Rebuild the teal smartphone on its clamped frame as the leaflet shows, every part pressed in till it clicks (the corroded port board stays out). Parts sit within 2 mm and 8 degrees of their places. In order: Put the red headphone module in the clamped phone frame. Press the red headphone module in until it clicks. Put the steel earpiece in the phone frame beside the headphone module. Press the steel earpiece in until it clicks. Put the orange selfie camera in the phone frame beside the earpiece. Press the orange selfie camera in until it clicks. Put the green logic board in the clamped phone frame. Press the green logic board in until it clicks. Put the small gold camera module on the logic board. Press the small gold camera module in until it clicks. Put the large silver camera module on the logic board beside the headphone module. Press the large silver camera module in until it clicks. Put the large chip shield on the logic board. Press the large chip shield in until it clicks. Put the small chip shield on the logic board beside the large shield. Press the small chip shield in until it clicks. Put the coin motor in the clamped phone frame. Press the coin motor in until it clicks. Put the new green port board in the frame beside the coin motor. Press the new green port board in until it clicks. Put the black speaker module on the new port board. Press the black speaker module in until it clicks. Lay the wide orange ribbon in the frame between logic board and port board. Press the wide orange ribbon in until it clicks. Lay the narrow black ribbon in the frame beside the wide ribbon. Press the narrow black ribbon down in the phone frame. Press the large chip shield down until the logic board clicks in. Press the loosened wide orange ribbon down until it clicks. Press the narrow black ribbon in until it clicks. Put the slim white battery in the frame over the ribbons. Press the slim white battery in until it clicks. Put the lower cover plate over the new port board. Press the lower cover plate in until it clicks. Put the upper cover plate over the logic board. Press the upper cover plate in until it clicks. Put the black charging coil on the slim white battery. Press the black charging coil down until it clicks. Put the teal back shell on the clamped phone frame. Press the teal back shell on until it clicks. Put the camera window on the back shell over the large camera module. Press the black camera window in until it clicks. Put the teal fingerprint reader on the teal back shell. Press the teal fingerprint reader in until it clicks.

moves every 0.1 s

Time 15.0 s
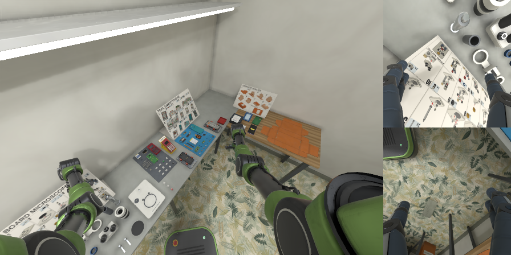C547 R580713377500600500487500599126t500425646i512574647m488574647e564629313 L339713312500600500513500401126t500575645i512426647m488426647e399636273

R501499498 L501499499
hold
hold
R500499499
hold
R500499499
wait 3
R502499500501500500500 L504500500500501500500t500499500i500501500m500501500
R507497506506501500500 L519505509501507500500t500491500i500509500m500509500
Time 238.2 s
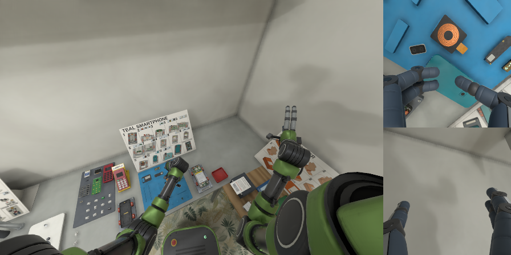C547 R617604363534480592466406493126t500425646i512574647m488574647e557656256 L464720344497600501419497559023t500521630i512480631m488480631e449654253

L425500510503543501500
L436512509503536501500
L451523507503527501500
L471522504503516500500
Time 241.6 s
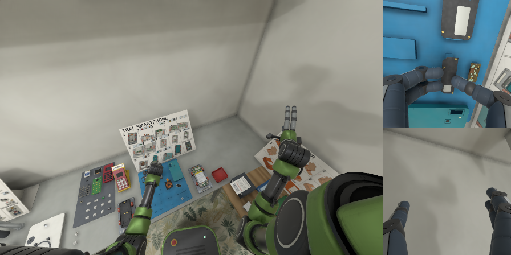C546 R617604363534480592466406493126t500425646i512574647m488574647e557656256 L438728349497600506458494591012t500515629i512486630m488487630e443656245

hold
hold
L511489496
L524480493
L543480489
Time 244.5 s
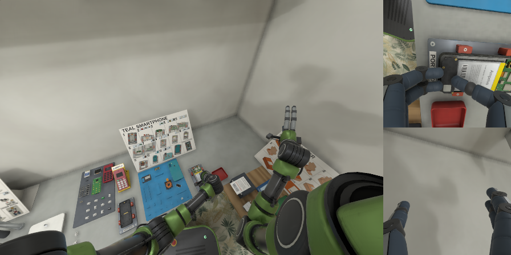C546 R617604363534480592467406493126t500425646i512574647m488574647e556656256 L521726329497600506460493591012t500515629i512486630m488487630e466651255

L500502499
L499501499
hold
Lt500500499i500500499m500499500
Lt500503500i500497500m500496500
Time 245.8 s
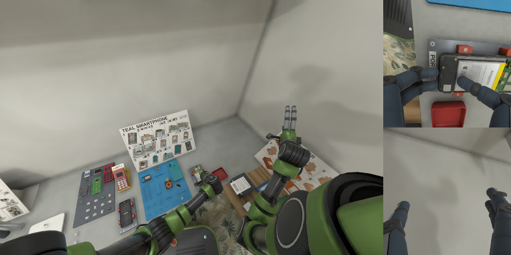C546 R617604363534480592467406493126t500425646i512574647m488574647e556656257 L521726329497600507460492591029t500525630i512479631m488479631e466651255

L499490499t500502500
Lt500498499
Lt500497499
L500499499
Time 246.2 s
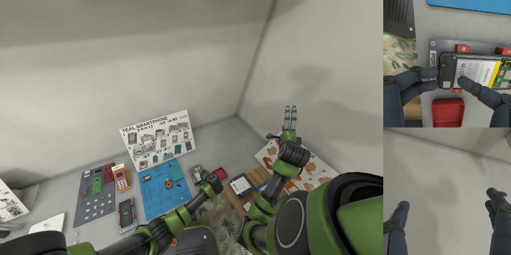C546 R617604363534480592467406493126t500425646i512574647m488574647e557656256 L521724329497600507460493591028t500524630i512478631m488478631e465651254

hold
Lt500499500
L500499497497500499500
L502498494491500496500
L503498491486500494500
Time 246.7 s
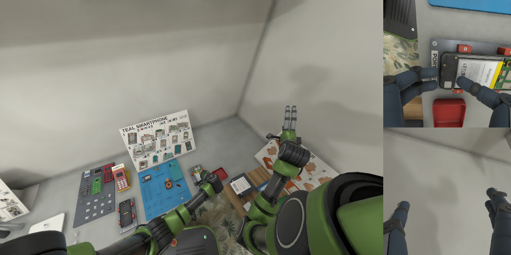C546 R617604363534480592467406493126t500425646i512574647m488574647e556656256 L522724328498600503460496592027t500523630i512478631m488478631e465651255

L504499489483500492500
L503501490486500493500
L502504494491500496500
L500507497
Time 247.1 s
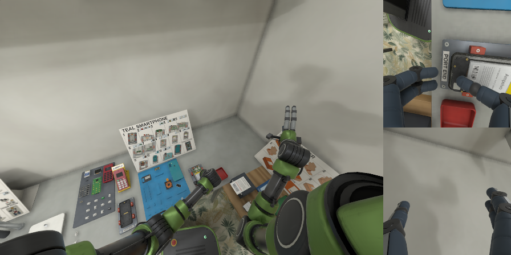C547 R617604363534480592467406493126t500425646i512574647m488574647e557656256 L523724325506599487460514591027t500523630i512478631m488478631e466650257

L500508498
L500508498
L499509498
L499509497t500502502
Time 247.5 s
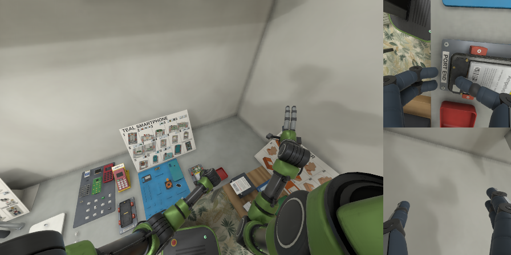C546 R617604363534480592466406493126t500425646i512574647m488574647e557656257 L523726326506599486460515591025t500521627i512478631m488478631e467650259

Lt500503503
Lt500504504
hold
Lt500505505
Lt500506506
L500505496
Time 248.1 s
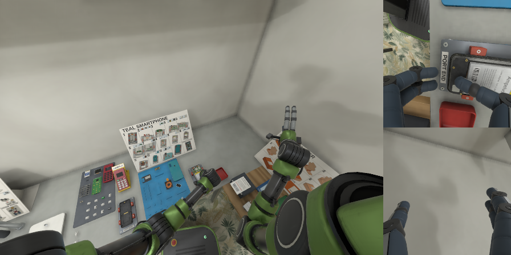C546 R617604364534480592466406493126t500425646i512574647m488574647e557656257 L523726326506599487460514591024t500520627i512478631m488478631e467650259

L500495496t500507506
L498486497t500512506i500496500m500496500
L487485499t500519504i500490500m500490500
L472488503501500500500t500515500
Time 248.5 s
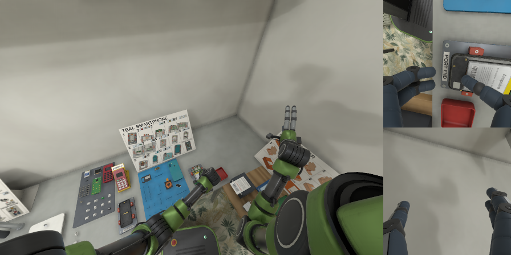C547 R617605363534481592467406493126t500425646i512574647m488574647e556656256 L521722325506599486460515591045t500535633i512473631m488473631e465651257

L450495505502500501500t500503497
L435498508503500501500t500496497
L425500509504500501500
L422500510504500502500t500497499
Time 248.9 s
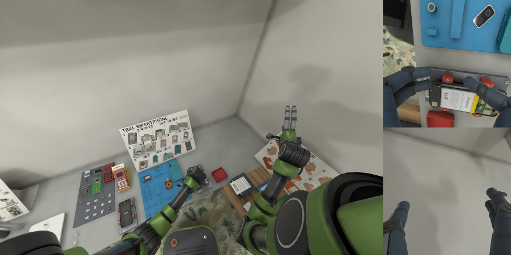C546 R617604363534480592466406493126t500425646i512574647m488574647e557656256 L500722329505599489460512591048t500534630i512469631m488469631e455654251

L421501510504500502500
L421500510504500502500
L421501510504499502500
L421500510504499503500
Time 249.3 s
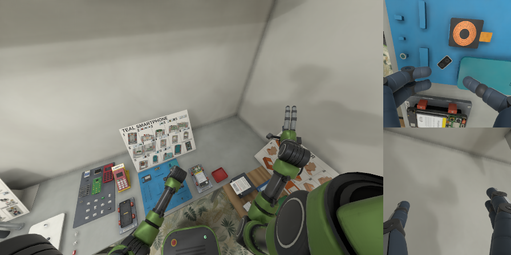C546 R617604363534480592467406493126t500425646i512574647m488574647e557656256 L473722333503600493460508591047t500533630i512469631m488469631e446656242

L421501510504499503500
L421501510504500503500
L421501510505500503500
L422500510505500503500
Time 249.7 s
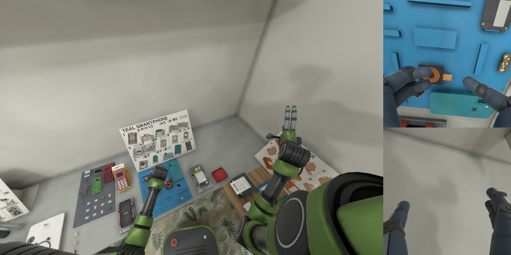C546 R617604363534480592466406493126t500425646i512574647m488574647e557656257 L446722337501600498459503591047t500533630i512469631m488469631e443656237

L422500510505499502500
L424502510504499502500
L435509509503499502500
L450514507503500502500
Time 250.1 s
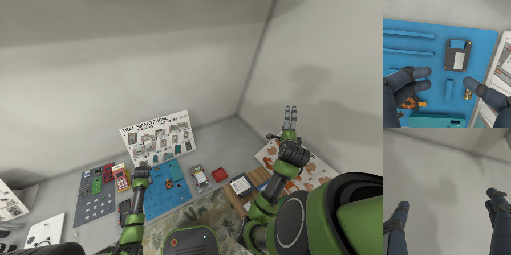C546 R617604363534480592466406493126t500425646i512574647m488574647e557656257 L422724340499600502458498591047t500533630i512469631m488469631e442656238

L471513504502500502500
hold
L496502500
hold
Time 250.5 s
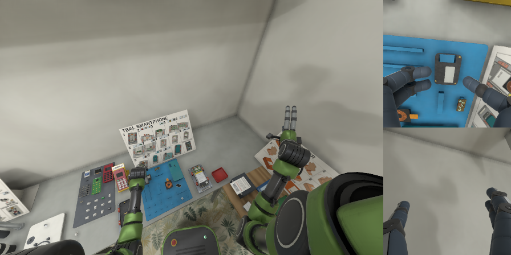C546 R617604363534480592466406493126t500425646i512574647m488574647e557656256 L417727341498600503458497591047t500533630i512469631m488469631e441656240

hold
hold
L500507499
L501514500
L501516500
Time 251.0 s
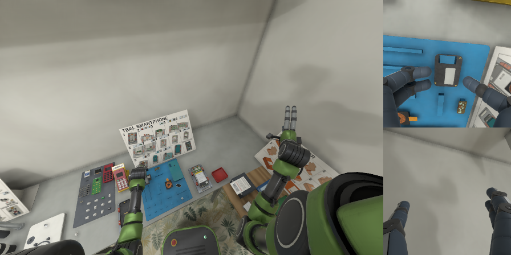C546 R617604363534480592466406493126t500425646i512574647m488574647e557656256 L417729341498600503458497591047t500533630i512469631m488469631e441656240

L500514499
L500509499
L500506499
L500503499
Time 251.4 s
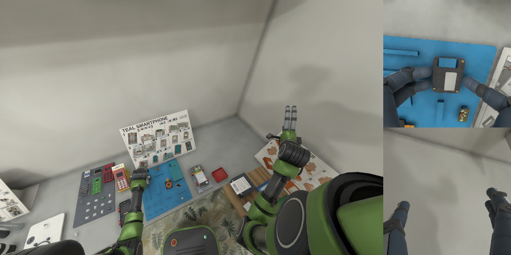C546 R617604363534480592466406493126t500425646i512574647m488574647e557656256 L417733341498600503458497591047t500533630i512469631m488469631e441656241

hold
hold
Lt500496500i500504500m500504500
Li500505500m500505500
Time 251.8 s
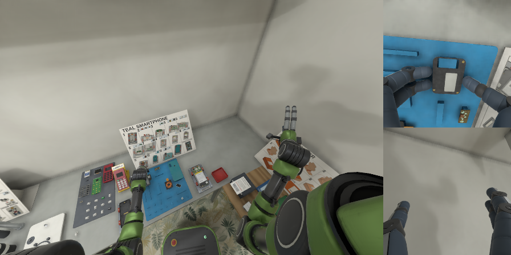C546 R617604363534480592466406493126t500425646i512574647m488574647e557656256 L417733341498600503458496591044t500531630i512470631m488470631e441656241

Lt500495500i500505500m500505500
Li500505500m500505500
Lt500498499i500501499m500501499
Lt500498498i500501499m500501499
hold
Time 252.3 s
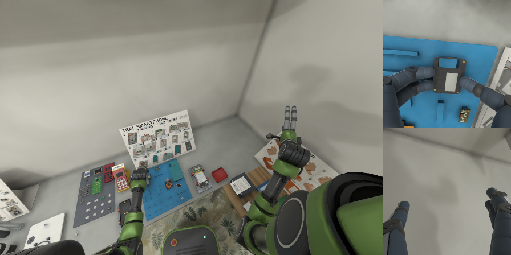C546 R617604363534480592466406493126t500425646i512574647m488574647e557656257 L417733341498600503458496591037t500527629i512473630m488473630e441656241

L499498499t500497499i500502499m500503499
L500495499i500502500
L500492499m500502500
L500490499
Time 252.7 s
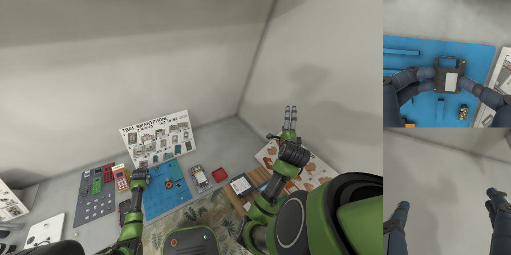C546 R617604363534480592466406493126t500425646i512574647m488574647e557656256 L417731341498600503458496591035t500526628i512474630m488474630e441656241

L500488499
L500487499t500498500
L500490500
hold
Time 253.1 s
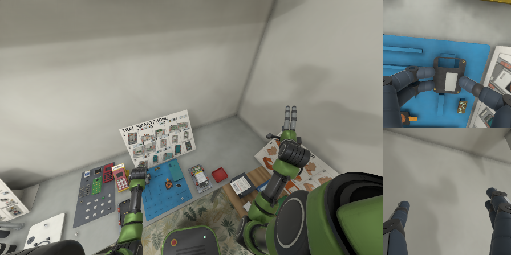C546 R617604363534480592466406493126t500425646i512574647m488574647e557656257 L417728341498600503458496591035t500526629i512474630m488474630e441656240

hold
L499499499
hold
hold
L513489501
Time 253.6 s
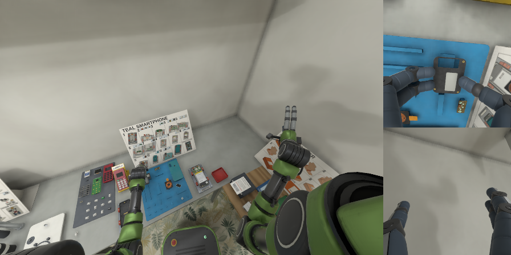C546 R617604363534480592466406493126t500425646i512574647m488574647e557656256 L417728341498600503458496591035t500526629i512474630m488474630e441656240

L528480504
L549481508
L564489510500500499500
L573496511
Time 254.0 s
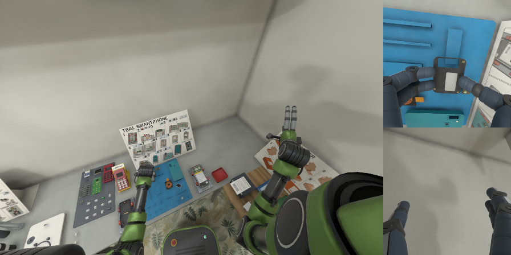C546 R617604363535480592466406493126t500425646i512574647m488574647e557656257 L431722344498600503458496591035t500526629i512474630m488474630e442656240

L576499512
L577500512499501499500
L578499512
L578499511
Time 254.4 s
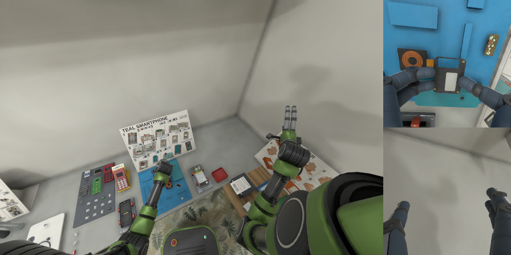C546 R617604363535480592467406493126t500425646i512574647m488574647e557656256 L457722348498600502459497591035t500526629i512474630m488474630e445655247

L578499511
L577499511
L577499512t500497499i500503499m500502500
L577499512499500499500
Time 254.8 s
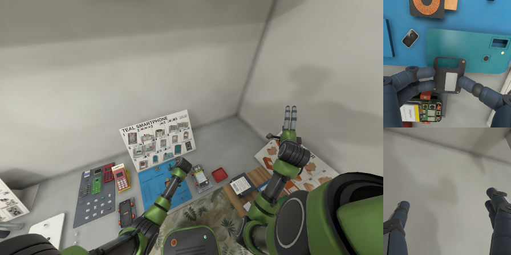C546 R617604363535480592467406493126t500425646i512574647m488574647e557656256 L483722352498600502459497591035t500526629i512474630m488474630e454653258

L575499511
L564499509
L548500506
L527500503
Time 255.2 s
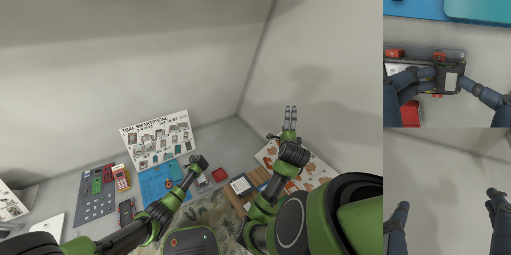C547 R617605363535481592467406493126t500425646i512574647m488574647e556656256 L506723355498600501459498591035t500526629i512474630m488474631e466646269

hold
hold
hold
L500499500500500499500
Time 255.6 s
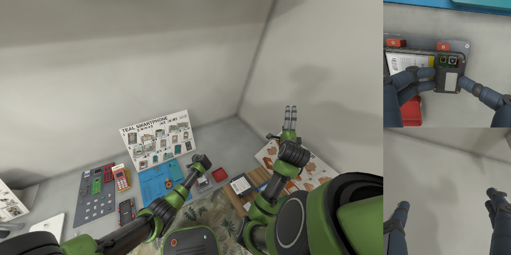C547 R617604363534480592466406493126t500425646i512574647m488574647e557656256 L509723356499600501459498591035t500526629i512474630m488474631e468645271

hold
hold
L499503499
L498507498500500499500
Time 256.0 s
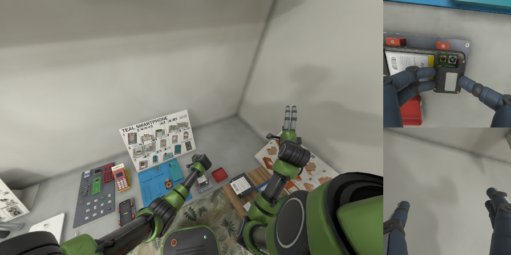C547 R617605363534480592467406493126t500425646i512574647m488574647e556656256 L509723356500600501459499591035t500526629i512474630m488474631e468645271

L498509498
L499507499
L500504500
L500502499
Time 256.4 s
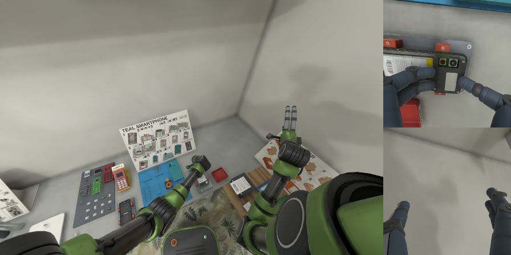C547 R617604363534480592467406493126t500425646i512574647m488574647e557656256 L509726356500600501459499591035t500526629i512474630m488474631e468645271

L499501499
Lt500498499i500502499
Lt500500499i500501500m500500499
Lt500504500i500496500m500496500
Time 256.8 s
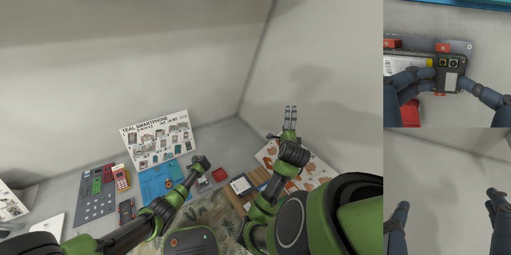C547 R617604363534480592467406493126t500425646i512574647m488574647e556656256 L509726356500600501459499591035t500526628i512474630m488474630e468645271

Lt500507502i500494501m500494501
Lt500507502i500493501m500493501
Li500494501m500494501
Li500495501
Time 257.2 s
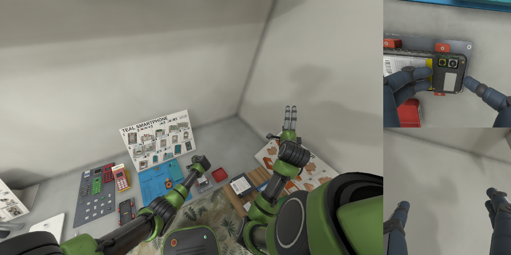C547 R617604363534480592467406493126t500425646i512574647m488574647e557656256 L509726356500600501459499591048t500533630i512468631m488468631e468645271

Li500496501m500496501
L500499499
L500495499i500497501
L500490498
L499490498i500500501m500501500
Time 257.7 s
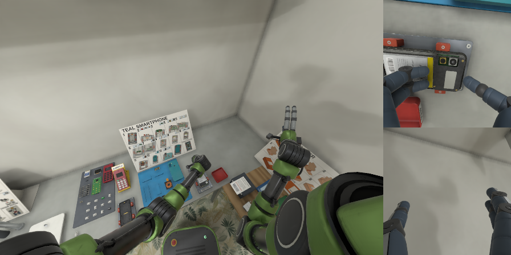C547 R617605363534480592467406493126t500425646i512574647m488574647e556656256 L509724355500600501459499591051t500533630i512465632m488465632e468645271

Li500502500m500502500
hold
hold
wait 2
L502498493498500499500
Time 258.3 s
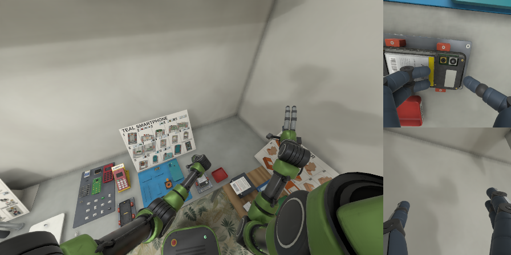C547 R617604363534480592467406493126t500425646i512574647m488574647e556656256 L509723355500600501459499591049t500533630i512467632m488467632e468645270

L505498487495500498500
L508499481493500497500
L508500481493501497500
L505503486
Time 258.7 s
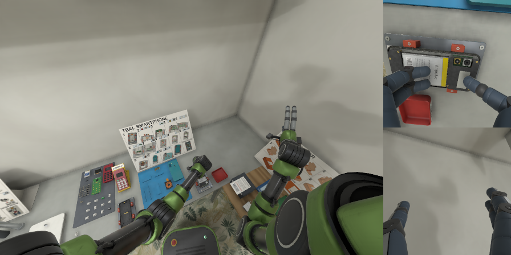C547 R617604363534480592467406493126t500425646i512574647m488574647e557656256 L512723350503600494460507591049t500533630i512467632m488467632e467646269

L502506492
L500507497499500500500
L500508499
L500508499
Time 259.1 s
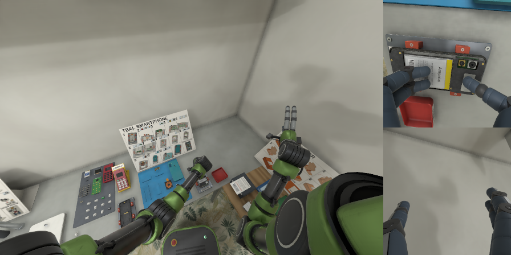C546 R617604363534480592466406493126t500425646i512574647m488574647e557656257 L512725349503600493460508591048t500532629i512467632m488467632e468646270

L500508498
hold
Lt500503502
L500506498
hold
Lt500504503
hold
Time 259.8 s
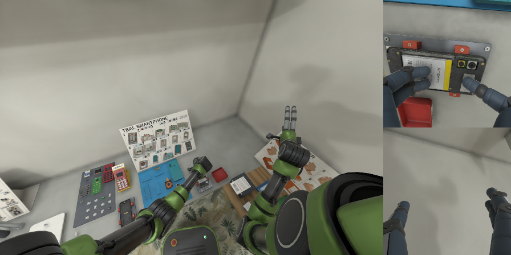C546 R617604364534480592466406493126t500425646i512574647m488574647e557656257 L512726350503600494459507591047t500532628i512467632m488467632e469645270

L500500497t500505504
L500489497
L498484497498496499500t500502502i500502499m500502499
L495486498499488499500
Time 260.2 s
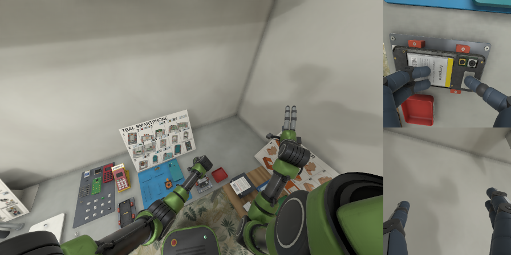C547 R617605363534481592467406493126t500425646i512574647m488574647e556656256 L512722348504600493457508590050t500535631i512468631m488468631e467646269

L489492496500476500500t500498498i500501499m500501499
L484497493501464501500t500498498
L481499492501456501500
L480500492501452501500
